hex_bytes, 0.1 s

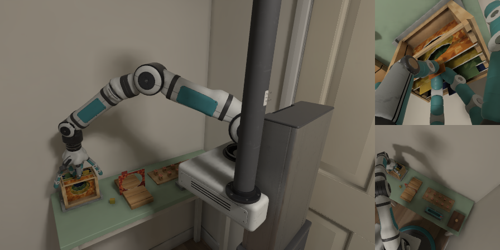R -481 572 874, -9 99 14, -56 -17 81, 7, tips 0 -10 145, 90 -29 144, 8 10 147, -8 9 148, -90 -29 145. Camera 711, 1 34 94, 100 -2 0

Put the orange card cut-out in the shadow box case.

800800800800800800E7E8008008008217FA7EC8008008008008008007D97F47DF
